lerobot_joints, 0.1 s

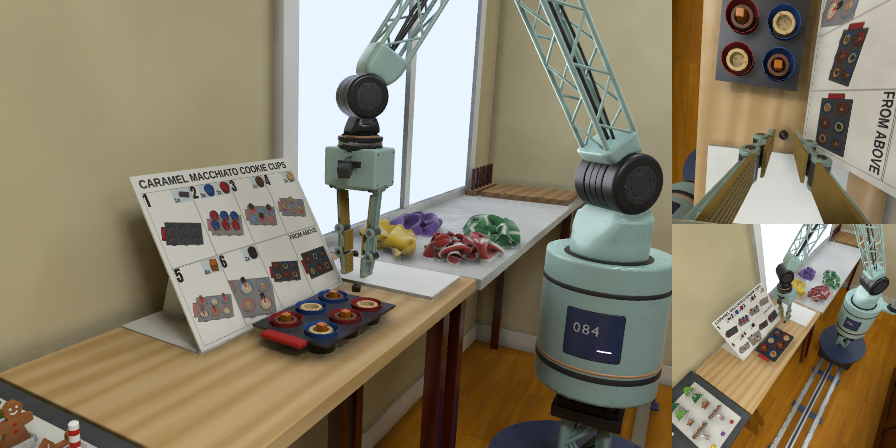R joints 42 28 119 0 33 -40, 506 -426 61, 0 0 -100, -3 -100 0, 34. Torso joints 13. Base. Camera 1517 131 397, -84 -50 -21, -52 85 2
{"j1.pos": 41.8, "j2.pos": 28.3, "j3.pos": 119.1, "j4.pos": 0.0, "j5.pos": 32.7, "j6.pos": -39.9, "grip.pos": 19, "t1.pos": 12.9, "forward.pos": 0.0, "left.pos": 0.0, "turn_left.pos": 0.0}

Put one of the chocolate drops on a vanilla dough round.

{"j1.pos": 41.8, "j2.pos": 29.9, "j3.pos": 120.0, "j4.pos": -0.1, "j5.pos": 30.1, "j6.pos": -39.9, "grip.pos": 19, "t1.pos": 12.9, "forward.pos": 0.2, "left.pos": 0.0, "turn_left.pos": 0.0}
